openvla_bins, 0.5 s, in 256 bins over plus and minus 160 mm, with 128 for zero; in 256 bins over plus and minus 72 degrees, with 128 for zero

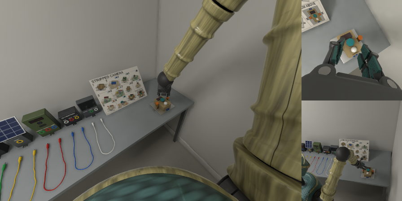R 96 -55 752, 8 24 97, 99 9 -11, 49. Base. Head -14 42. Camera 652, 0 -74 -67

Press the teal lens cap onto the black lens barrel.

done
